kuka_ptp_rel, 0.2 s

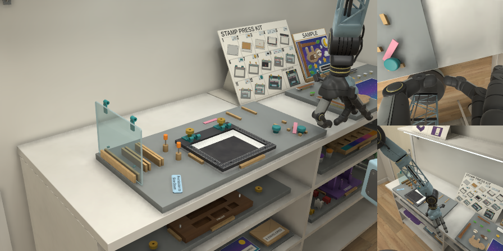R joints -16 39 -31 119 31 29 52, 613 -109 894, 0 -8 -100, 2 -100 8, 12, tips 0 -19 158, 30 121 160, 0 17 160, -30 125 157. Torso joints 539. Base. Camera -283 802 1439, 83 -37 -43, -39 -92 3

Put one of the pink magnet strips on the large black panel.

PTP_REL {A1 -0.08, A2 -0.06, A3 -0.03, A4 0.03, A5 -0.01, A6 0.03, A7 0.05}
GRIP(12.4)
SET_index({index_x 0.0, index_y 1.4, index_z -2.1})
